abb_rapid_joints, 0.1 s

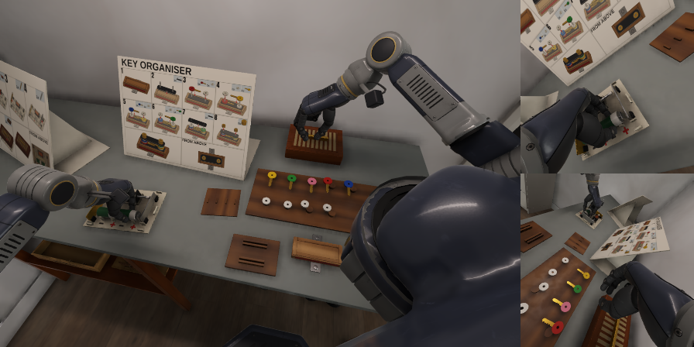R joints 90 82 -74 87 110 -82 -51, 417 -422 160, 1 0 -100, 68 73 1, 13, tips 15 33 124, 23 61 125, 6 61 125, -10 40 66, -22 39 60. L joints 29 70 -82 81 61 -66 11, 556 63 30, -8 12 -99, -77 63 13, 10, tips 16 -29 124, 16 -63 125, 6 -45 62, -10 -43 56, -22 -42 51. Torso joints 509. Base. Head -34 50. Camera 95 -45 567, 54 -36 -76, -56 -83 0
T_ROB_R: MoveAbsJ [90.2,82.2,-73.7,87.1,110.0,-81.7,-50.5], vmax, fine, tool0;
T_ROB_R: g_MoveTo 12.5;
T_ROB_R: Set_thumb [14.6,33.3,123.8];
T_ROB_R: Set_index [23.3,60.6,125.0];
T_ROB_R: Set_middle [6.3,61.0,124.9];
T_ROB_R: Set_ring [-10.1,40.0,65.8];
T_ROB_R: Set_little [-21.6,38.9,59.6];
T_ROB_L: MoveAbsJ [29.0,69.7,-82.4,81.1,60.9,-65.5,11.4], vmax, fine, tool0;
T_ROB_L: g_MoveTo 9.8;
T_ROB_L: Set_thumb [15.7,-29.4,123.8];
T_ROB_L: Set_index [16.1,-63.3,124.9];
T_ROB_L: Set_middle [6.3,-45.2,62.4];
T_ROB_L: Set_ring [-9.7,-42.7,55.9];
T_ROB_L: Set_little [-22.2,-42.1,50.7];
Set_torso [509.3];
Set_base [0.0,0.0,0.0];
Set_head [-33.9,49.6];

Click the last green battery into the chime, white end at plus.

T_ROB_R: MoveAbsJ [90.0,82.3,-73.7,86.9,110.0,-81.8,-50.5], vmax, fine, tool0;
T_ROB_R: Set_thumb [14.7,33.1,123.9];
T_ROB_R: Set_middle [6.4,61.7,125.2];
T_ROB_R: Set_ring [-10.1,39.9,65.7];
T_ROB_R: Set_little [-21.4,38.9,59.8];
T_ROB_L: MoveAbsJ [28.7,69.0,-82.9,80.4,60.4,-64.9,11.2], vmax, fine, tool0;
T_ROB_L: g_MoveTo 0.0;
T_ROB_L: Set_thumb [19.9,-63.0,108.9];
T_ROB_L: Set_index [21.1,-31.7,109.9];
T_ROB_L: Set_middle [6.3,-44.6,63.2];
T_ROB_L: Set_ring [-9.9,-42.1,56.5];
T_ROB_L: Set_little [-21.9,-42.1,50.6];
Set_base [0.1,0.0,0.0];
Set_head [-33.8,49.5];
